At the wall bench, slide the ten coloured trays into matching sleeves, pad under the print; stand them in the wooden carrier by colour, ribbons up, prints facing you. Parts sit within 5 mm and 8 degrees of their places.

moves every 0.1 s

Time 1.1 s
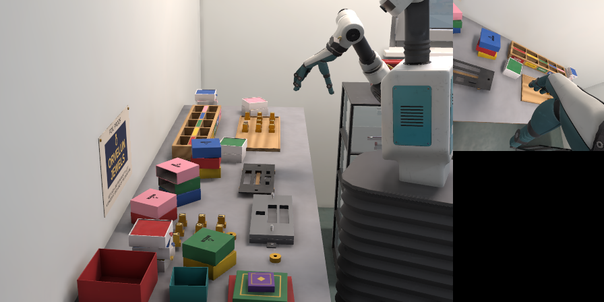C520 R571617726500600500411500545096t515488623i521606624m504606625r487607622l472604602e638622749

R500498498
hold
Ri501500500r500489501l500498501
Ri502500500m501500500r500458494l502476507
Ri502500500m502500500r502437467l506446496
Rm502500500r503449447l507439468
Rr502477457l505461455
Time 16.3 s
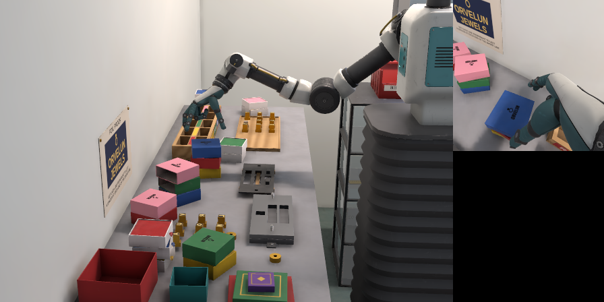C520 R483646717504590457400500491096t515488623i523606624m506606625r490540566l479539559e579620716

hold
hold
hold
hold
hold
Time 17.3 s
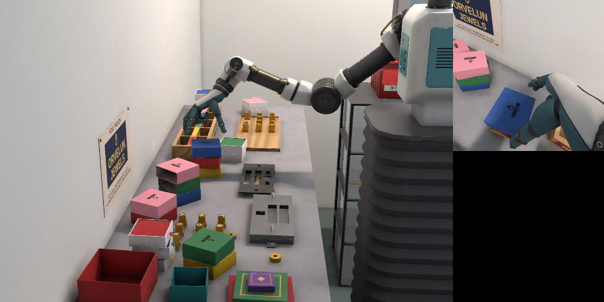C520 R483650717504590457400500491096t515488623i523606624m506606625r490540566l479539559e580620717

R501519500
R501518499501500500500
R501514499
R501508499
hold
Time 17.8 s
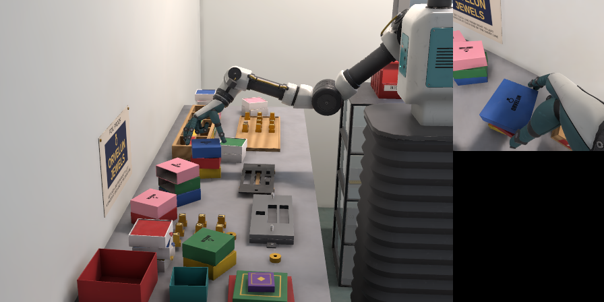C520 R483658717504591458400500491096t515488623i523606624m506606625r490540566l479539559e581621716

R501498499
Rt500505501i500493501m500494500
Rt500511501i500492501m500489500
Rt500508501i501493501m500495500
Ri501498500m500495500
Rt500504501i500497501m500498500r500500499
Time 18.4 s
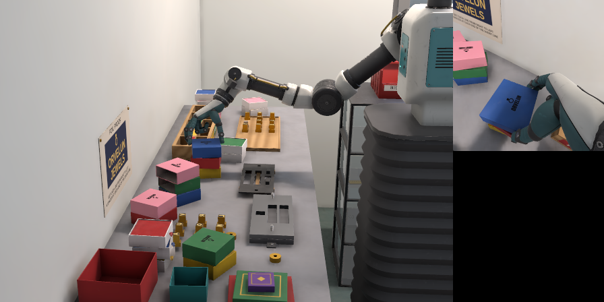C520 R483657717504591458400500491089t515495624i524599625m506599625r490540566l479539559e581621716

Rt500510502i499495501m500495500r500500497l500500498
Rt501517502i499492501m500494500
Rm500493500r500500497l501500497
Ri500491501m500492500r500500497
Rr500500497l501501497
Rr500500497
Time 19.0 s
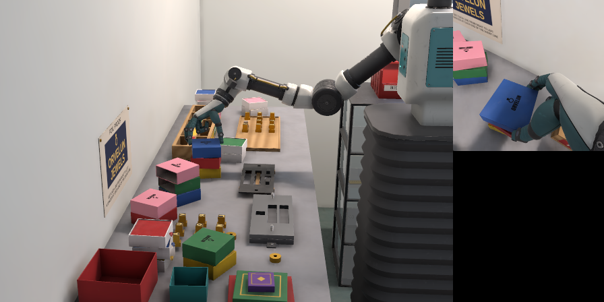C520 R483657717504591458400500491086t515497625i524597625m506598625r490540562l479539556e581621716

hold
Rr500501497l500500498
hold
R501493499
R502485499r500501498l500501498
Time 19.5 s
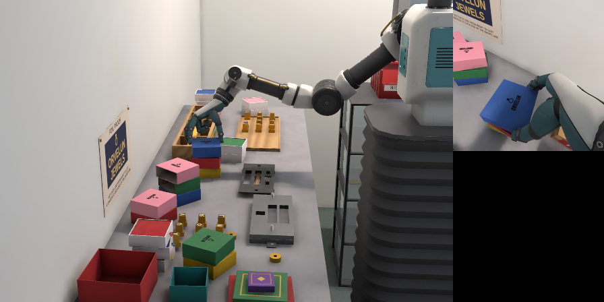C520 R483656717504591458400500491086t515497625i524597625m506598625r490541558l479540553e581621716

R505481498502495503500
R511483495505488507500
R518489493507481512500r499501499l500501499
R522494492509476515500
R525498491510473517500
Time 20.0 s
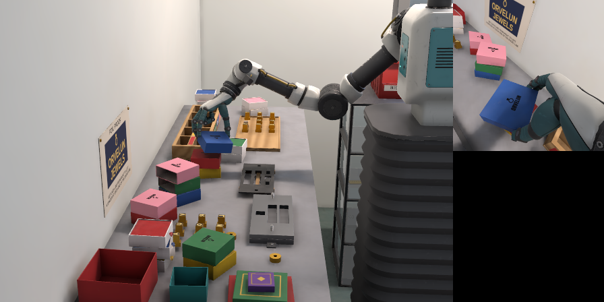C520 R490651715497595469409485462086t515497625i524597625m506598625r490542556l478542551e586625718

R524499489511473518500
R525500488510473519500
R525499488510473520500
R525499487510474521500
R525499485509474521500
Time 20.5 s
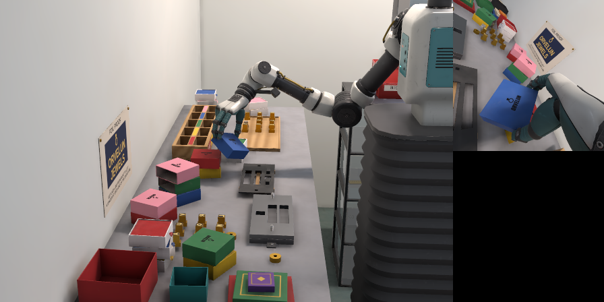C520 R502651710474595481445470422086t515497625i524597625m506598625r490542556l478542551e598632722

R526499484509474522500
R526498484509475522500
R527497482508476523500
R527496481507476523500
R528495480507476524500
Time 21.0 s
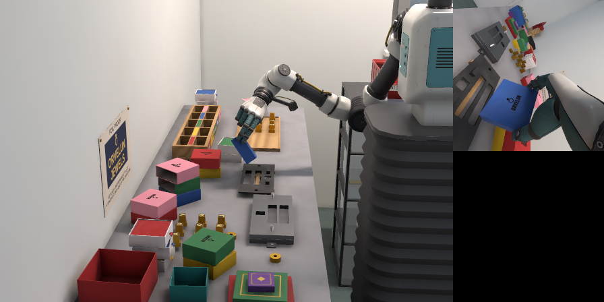C520 R514650701446581477497471404086t515497625i524597625m506598625r490542556l478542551e612637726

R529495478506476525500
R530495477505477525500
R531494476505477525500
R531495476504478525500
R531498476502480524500
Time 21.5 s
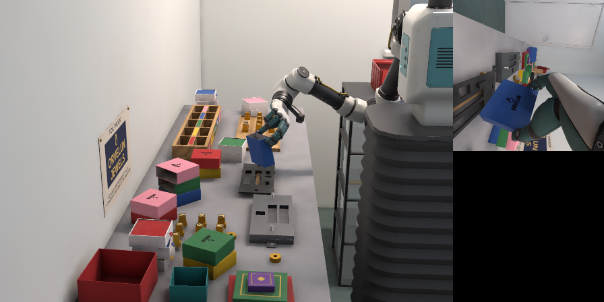C520 R529647689428555458544490411086t515497625i524597625m506598625r490542556l478542551e626640728

R526501480501484520500
R518505486501488514500
R510506492500493508500
R504504496
hold
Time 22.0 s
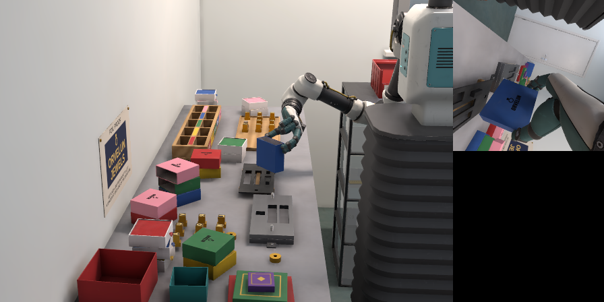C520 R536649683426542447558500418086t516497625i524597625m506598625r490542556l478542551e633641728

hold
hold
R499499499
hold
R499499499
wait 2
R500499499
hold
B500499501
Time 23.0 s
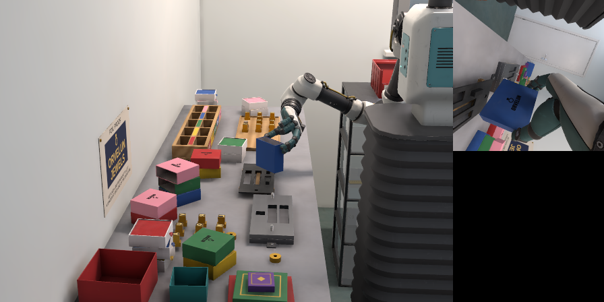C520 R536649683426542447558500418086t516497625i524597625m506598625r490542556l478542551e633641727

B499496502
B498490504
B496485507
B495480510
B495476512
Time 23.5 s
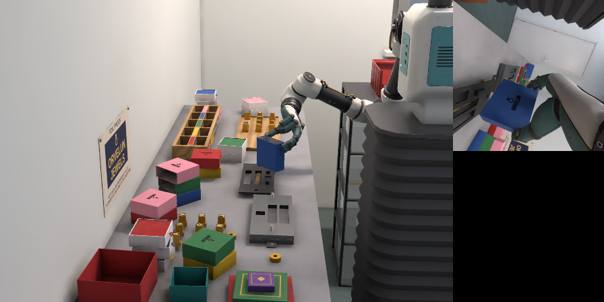C520 R537649687427542446559500419086t516497625i524597625m506598625r490542556l478542551e633641733

Ri498491501r500501500 B494471515
B493467517
B492463518
B491460519
B491457521
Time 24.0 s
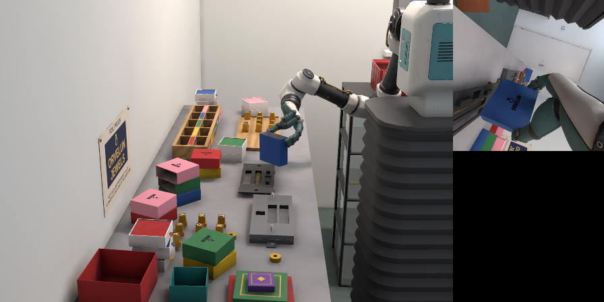C520 R540649698431542442564500423086t516497625i523597625m506597625r490543556l478542551e633641751

B490455523
B490453524
B490452524
B490451524
B490450524
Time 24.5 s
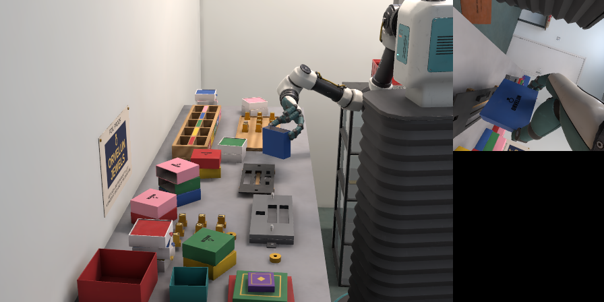C520 R543649714436542436571500429086t516497625i523597625m506597625r490543556l478542551e631641774

B490451524
R500499499 B490453524
B490454523
B490456522
Rt499514501i500492501 B491458521
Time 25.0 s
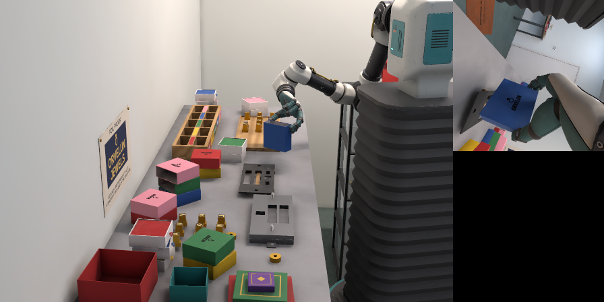C520 R545649730442542430577500436086t516497625i523597625m506597625r490543556l478542551e627641797

B492461520
B493465517
B493469515
B494473513
B495477512
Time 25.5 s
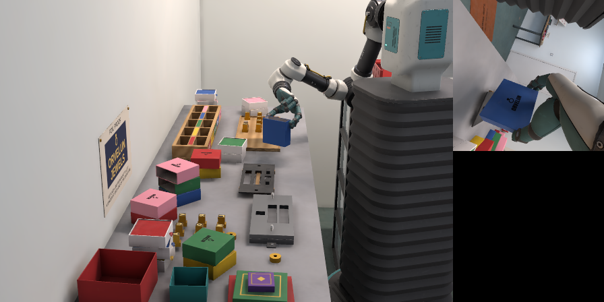C520 R545649742446542427580499441086t515497624i523597625m506597625r490543556l478542551e623641814

B496482509
B497487506
B498492504
hold
hold
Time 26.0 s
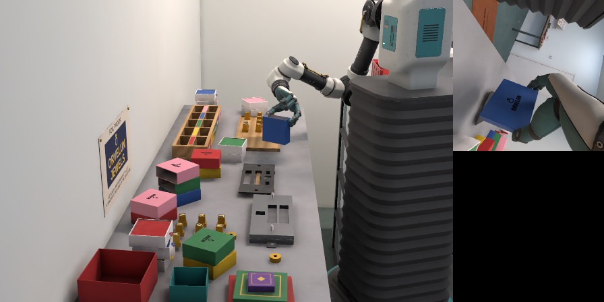C520 R545649747448542426582500442086t515497624i523597625m506597625r490543556l478542551e622641820

R500500498
R500506498
R500513498
R500522497
R500527496501500501500
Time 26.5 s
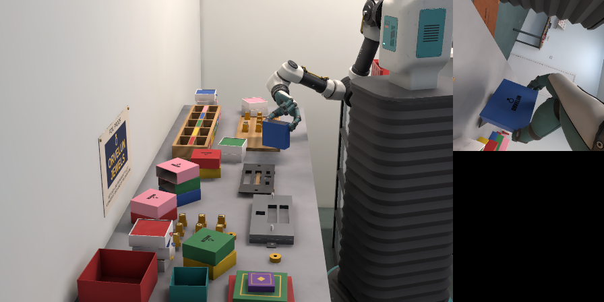C520 R545654745448542426582500442086t515497624i523597625m506597625r490543556l478542551e623642817

R500526496t501514502
R500520497
R501514499
R501510500t501511501i500494501m500495500
R501505500t500504500i500498500m500498500
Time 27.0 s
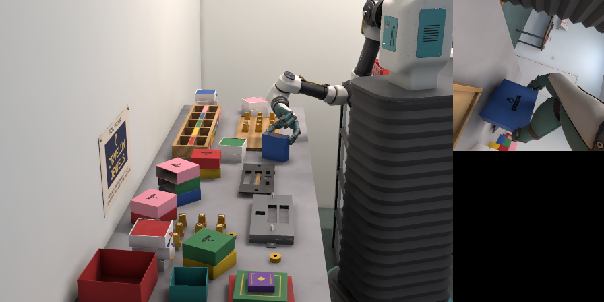C520 R545665745447542426582501442086t515496625i523597625m506597625r490543556l478542551e625644813

R500501499t500499500i500501500m500501500
Rt500497500i500503500m500503500
Rt500496500i500504501m500505500
Rt500493499i500507499m500509500r500498503l500498504
Rt500495499m500506500r500499503l500499503
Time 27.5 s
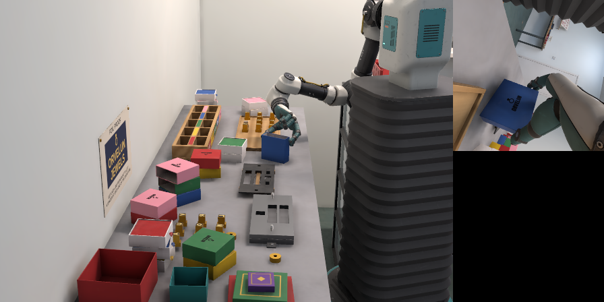C520 R544665745447542426582501442096t515490624i523603625m506603625r490543557l478541551e625644813

Rr500498506l501498506
Rl501499503
Rr500500502l500500502
Rr500500502l500500502
Rr500500502
hold
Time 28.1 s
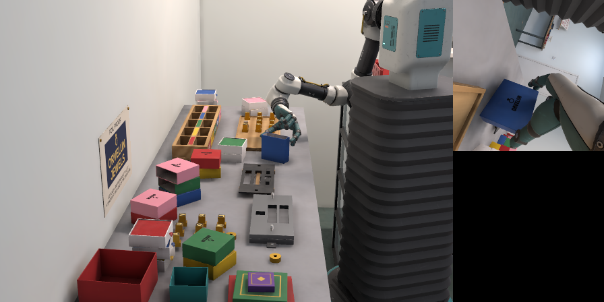C520 R544665745447542426582501442096t515488623i523606624m506606625r490541564l478539558e625644813

Rr500500502l501500502
hold
hold
R504492503r500499501
R507485508
R507480512501501498500
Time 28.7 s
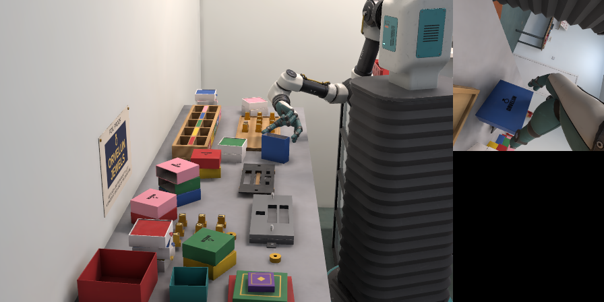C520 R546662747447542426582501442096t515488623i523606624m506606625r490540566l479539560e626643816

R505479515502503496500
R501481518504507491500
R495484522507512486500
R490486525509516482500
R487487528510519479500
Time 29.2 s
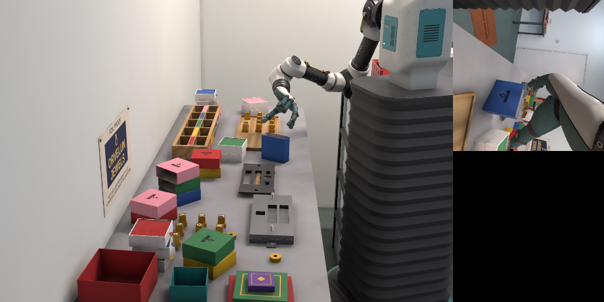C520 R544654759447562442568491427096t515488623i523606624m506606625r490540566l479539560e624637831

R485489530510522478500
R484489531509524477500
R484490531508525478500
R484491531508525479500
R484492530507526480500
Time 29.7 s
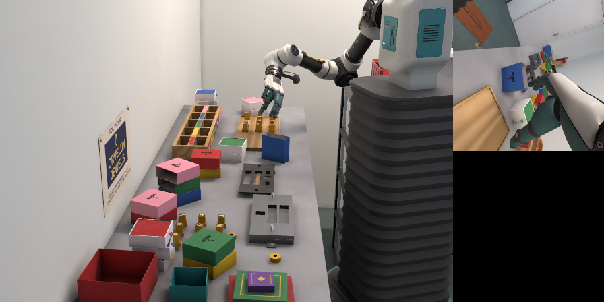C520 R536651777459588475526485405096t515488623i523606624m506606625r490540566l479539560e618628843

R483493531506528480500
R483493532506529481500
R483494532505529483500
R482494532504530484500
R482495532503531485500
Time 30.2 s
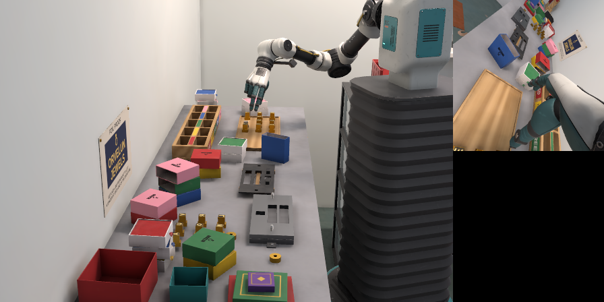C520 R528648795483598498471493405096t515488623i523606624m506606625r490540566l479539560e613620849

R482495533502531486500
R483495533502531487500
R483495534502532489500
R482495534501533490500
R482496535500534492500
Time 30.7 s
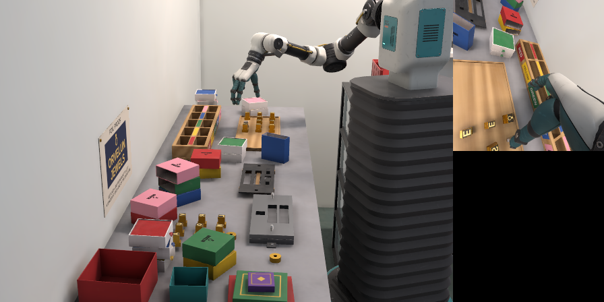C520 R519647814505600503423506436096t515488623i523606624m506606625r490540566l479539560e609616852

R483496535500534493500
R483496535499533494500
R483496536499533496500
R484497536499534497500
R485497535498534499500
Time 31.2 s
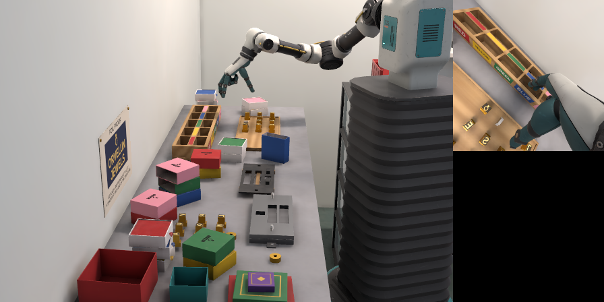C520 R511645832513599494401513491096t515488623i523606624m506606625r490540566l479539560e606613853

R484497535497534500500
R484497536498534502500
R485497536498533503500
R485498536497533505500
R485498537497533507500
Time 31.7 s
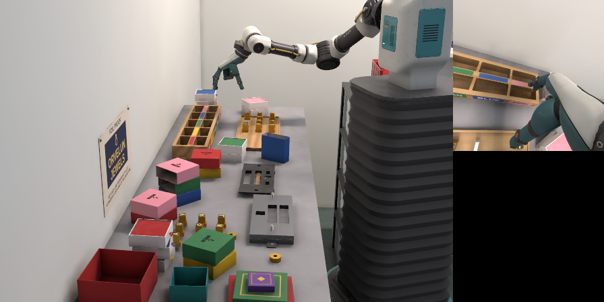C520 R502645852501599483413509548096t515488623i523606624m506607625r490540566l479539560e603613851

R486499536497533508500
R486498536497533509500
R485499536497532510500
R485500536497532512500
R486501536498531513500
